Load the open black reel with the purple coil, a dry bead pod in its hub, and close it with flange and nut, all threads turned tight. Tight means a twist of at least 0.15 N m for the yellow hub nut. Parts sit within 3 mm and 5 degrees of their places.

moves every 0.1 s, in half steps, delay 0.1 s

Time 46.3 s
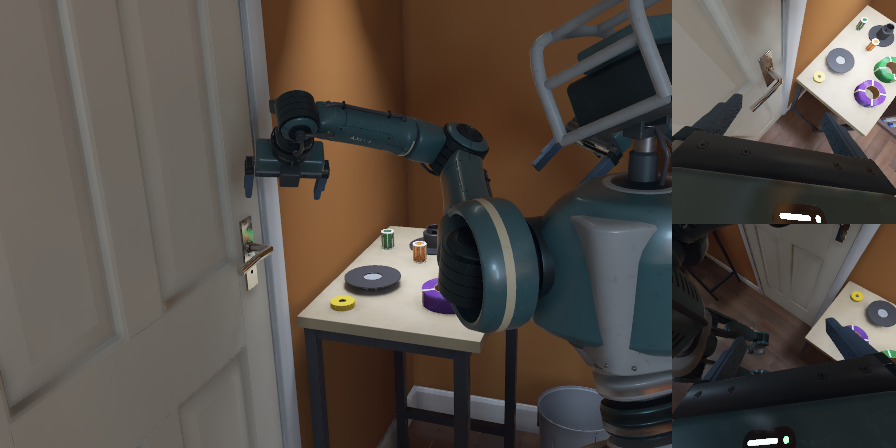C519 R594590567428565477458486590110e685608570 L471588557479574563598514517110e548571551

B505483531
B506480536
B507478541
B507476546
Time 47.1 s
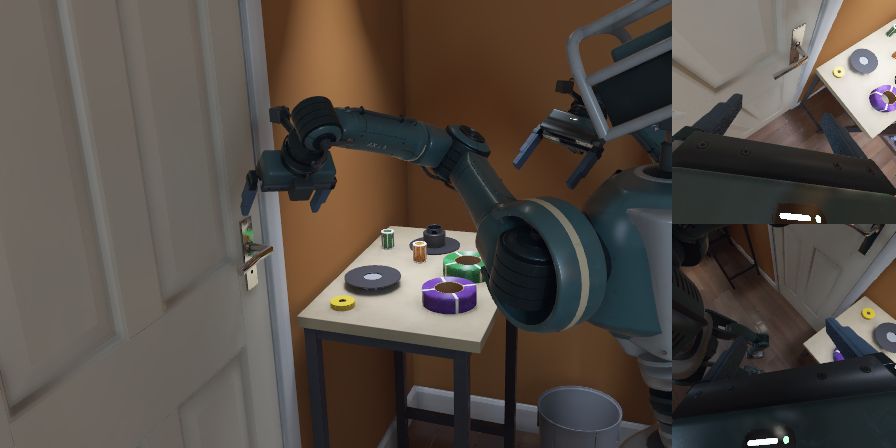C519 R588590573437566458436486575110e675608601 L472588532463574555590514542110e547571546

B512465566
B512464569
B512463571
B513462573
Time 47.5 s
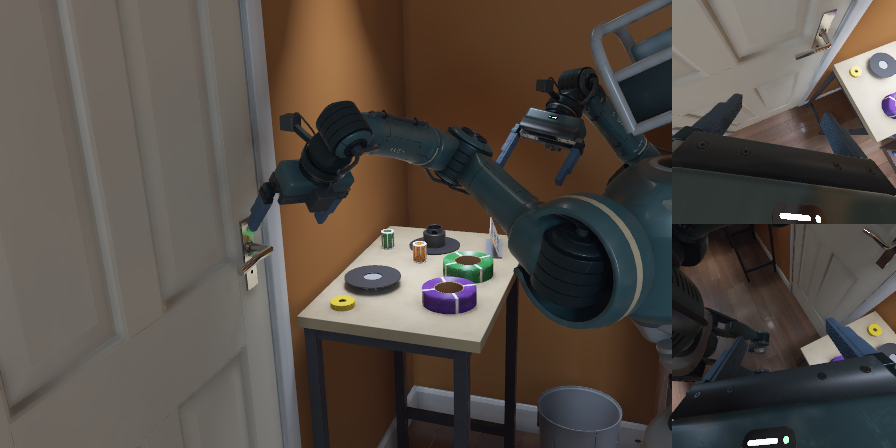C519 R582590577447565447422486561110e662608622 L477588513452574547579514559110e548571542

B513461575
B513461575
B513461574
B514461574
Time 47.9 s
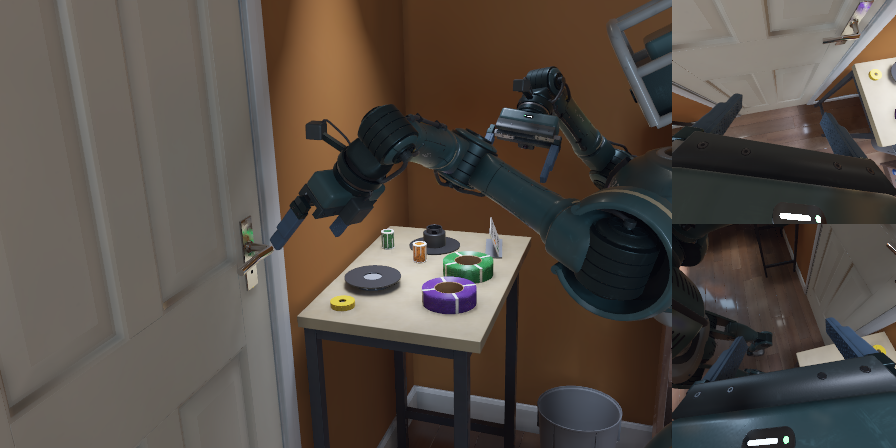C519 R575590580460566436410486542110e643608641 L487588495443574535564514575110e549571539

B513461574
B513462573
B512463571
B512464568
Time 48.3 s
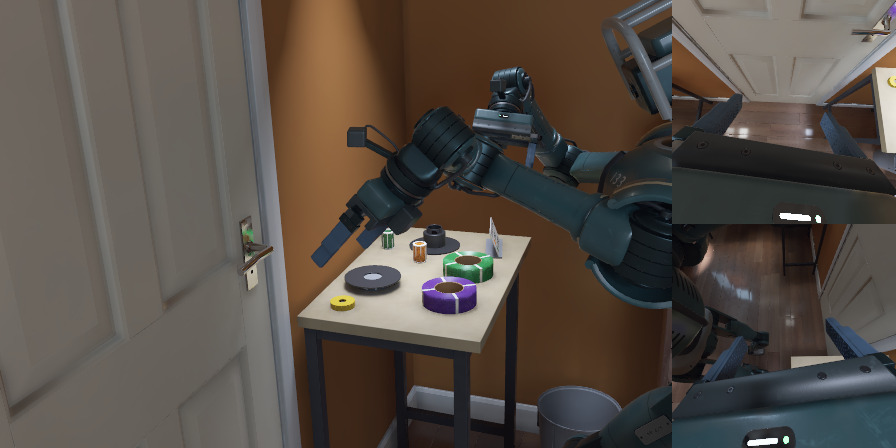C519 R567590582475565429403486521110e620608656 L500588479437574522546514587110e552571535

B512465566
B511467563
B510469559
B509471555
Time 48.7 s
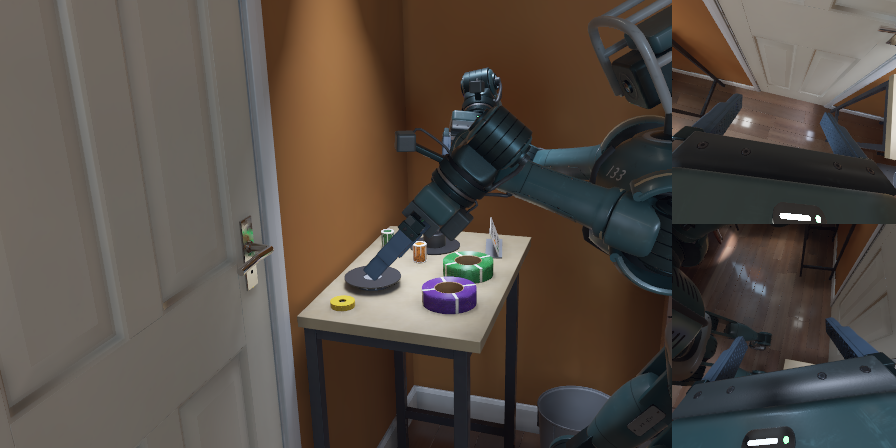C519 R561590582487565426401486505110e604608663 L512588469434574511531514594110e553571534

B508473551
B508476547
B507478541
B506481535
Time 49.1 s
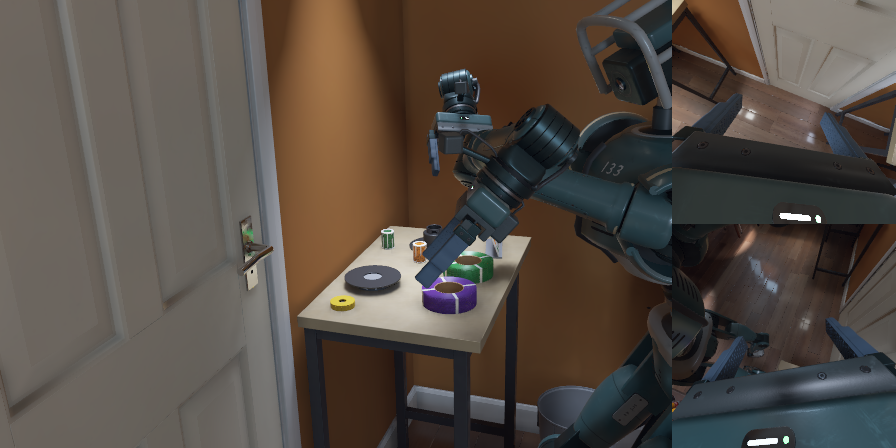C519 R556590580499566424402486489110e582608668 L525588461433574500516514598110e556571532

B504484530
B503487525
B503490519
B502494512
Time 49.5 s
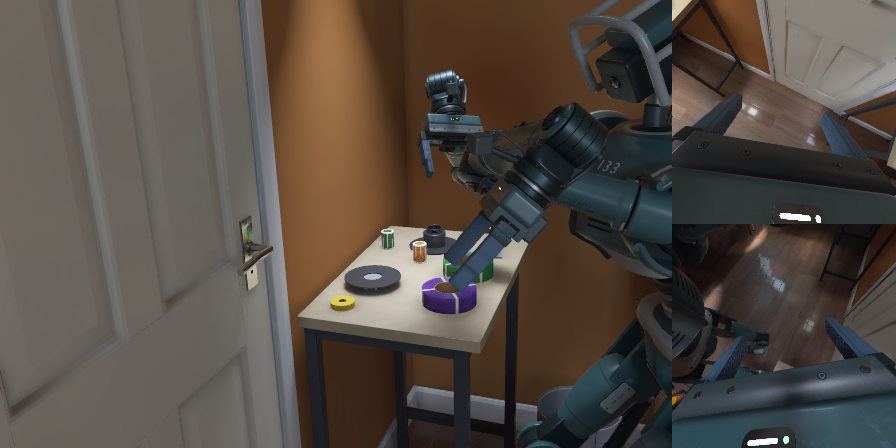C519 R553590580505565425403486481110e573608669 L532588458433574495508514599110e557571531

B501497506
hold
hold
hold
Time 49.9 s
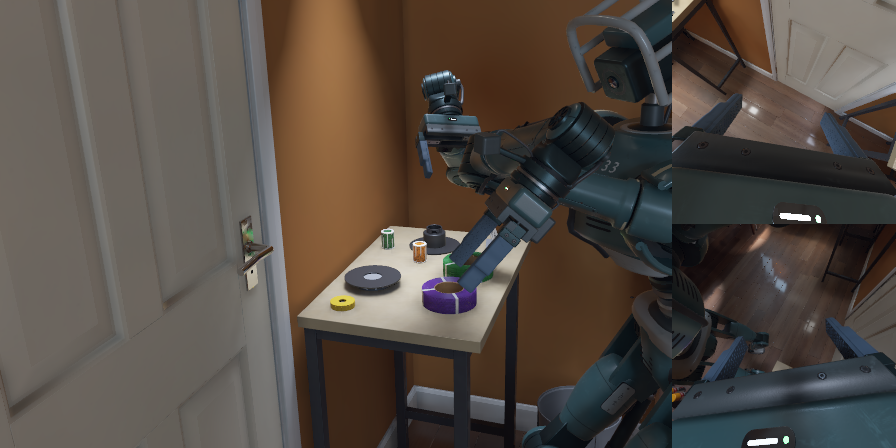C519 R553590579506565425403486480110e571608669 L533588458433574494507514599110e557571531

R492504501500500500493
R478510500500502500486
R449524503499510498500
R421538506499524498492
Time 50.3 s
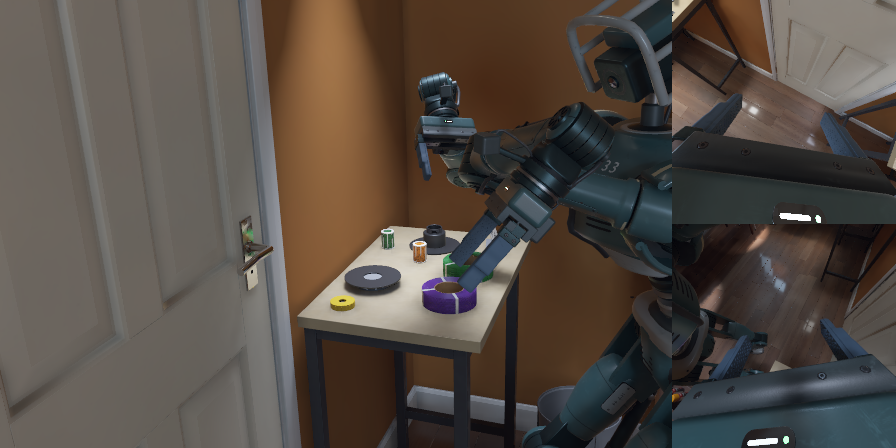C519 R550592580505565425403486482096e571609668 L533588458433574494507514599110e557571531

R406554514497550497500
R410564523496576495493
R429574537496590495500
R449582551496596495493
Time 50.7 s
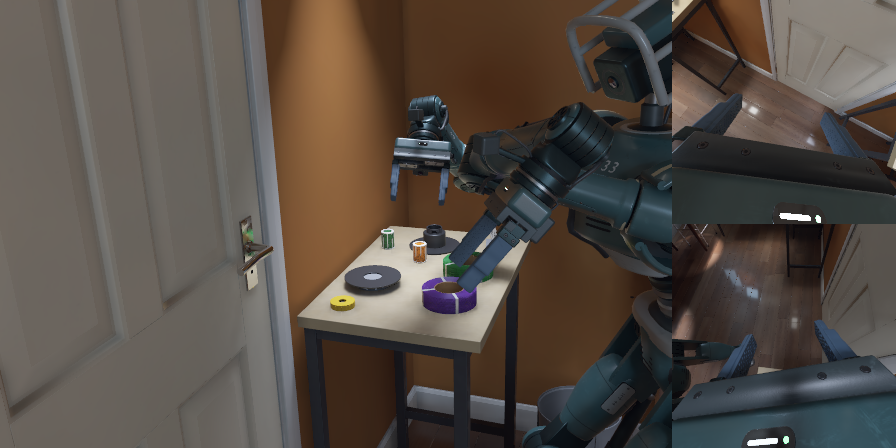C519 R530606585470564430405490531082e579615675 L533588458433574494507514599110e557571531

R475588562496596495500e562530542
R497586568496594495493
R514582572496594495500
R525580574496596495493
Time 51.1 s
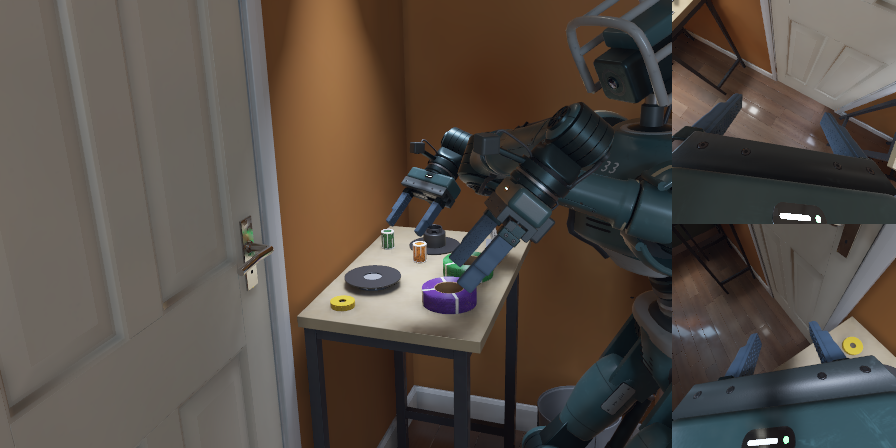C519 R528624598434564462447495584068e591621682 L533588458433574494507514599110e557571531

R532578573496598495500
R538578573495598493493e494546468
R541580570495596493500e482526471
R539580564496592495493e470506473
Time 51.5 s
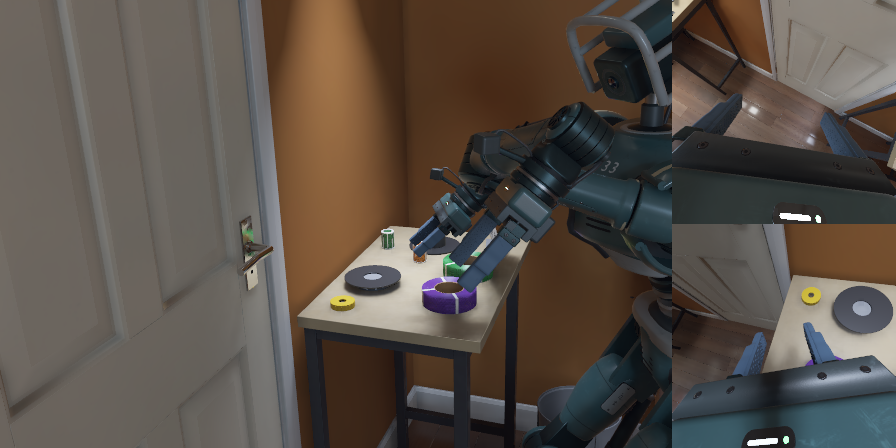C519 R536641613427567510514500599053e591629677 L533588458433574494507514599110e557571531

R527560545499570496500e459480480
R516538524499548496500e442434491
R510524515499536496500e437406493
R510522515499534496500e444408488
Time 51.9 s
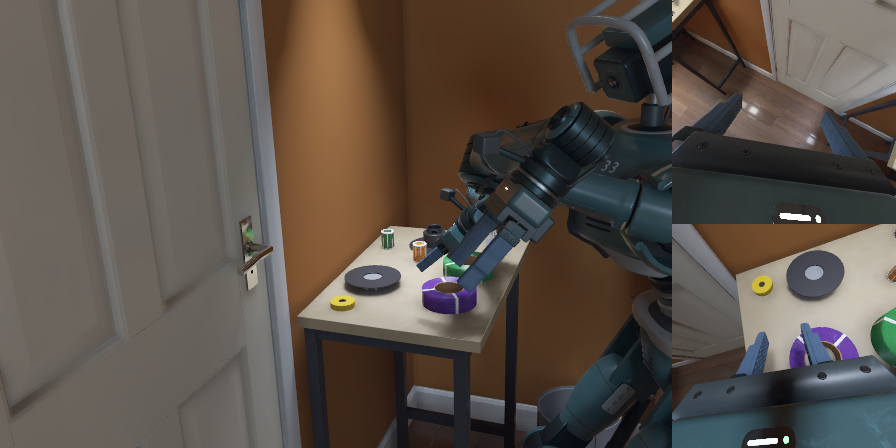C519 R540650620436568535549501587046e584623675 L533588458433574494507514599110e557571531

R510524515499534496500e454428482
R512528514497538497500e458442472
R513532512496552495500e453446459
R512532508496558495500e456462451
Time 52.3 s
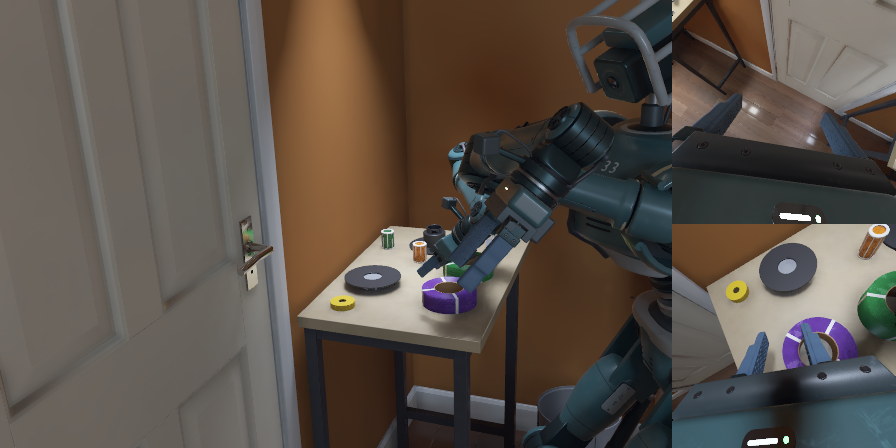C519 R543657624453571553575501566046e571604669 L533588458433574494507514599110e557571531

R508526503499540496500e472482464
R505518502499518498500e487488484
R503510501e493486494
R500504500498502501500e497488497
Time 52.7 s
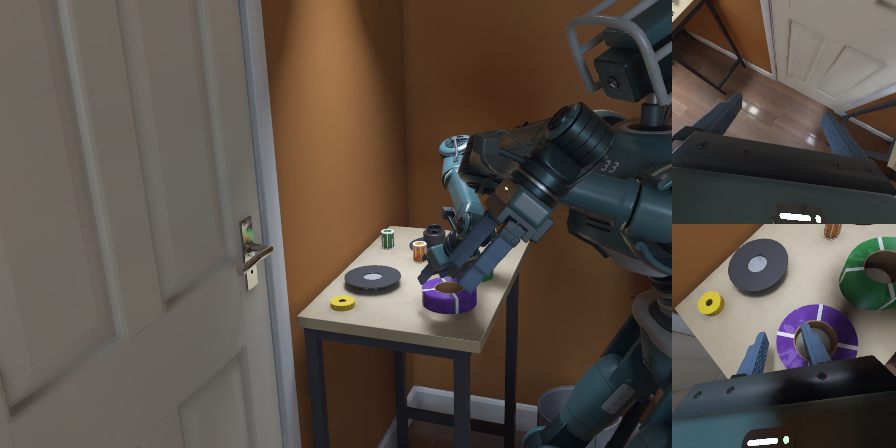C519 R544661624465572560586500551046e566601664 L533588458433574494507514599110e557571531

Re499496498
R499500498500500500500
hold
hold
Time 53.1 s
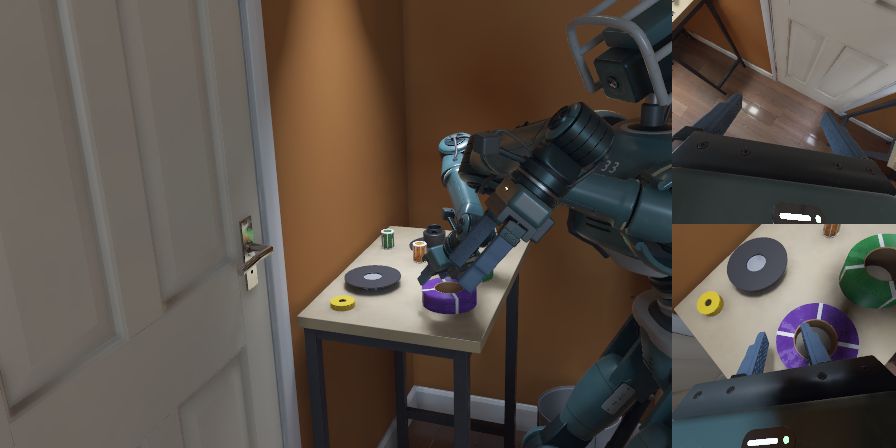C519 R544661624465572560586500551046e566600663 L533588458433574494507514599110e557571531

R499506498
R499516496e494496490
R498528494e490492485
R498532494e491502482
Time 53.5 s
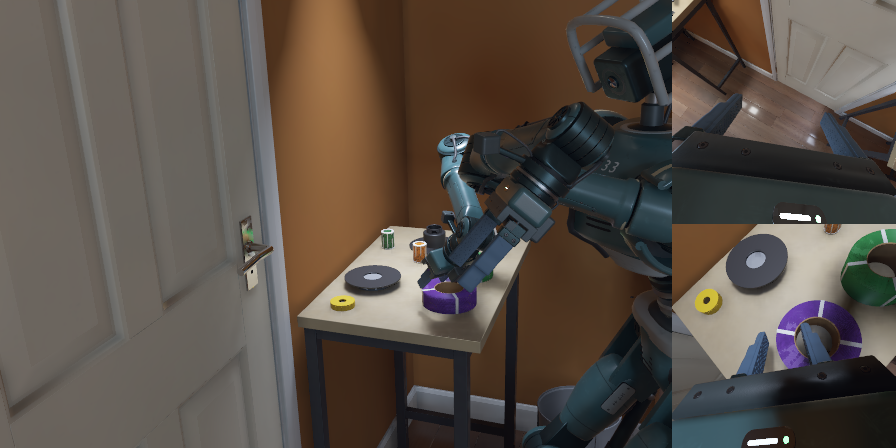C519 R543664623465572560586500551046e565599661 L533588458433574494507514599110e557571531

R499526496
R499514498
R502506499
hold
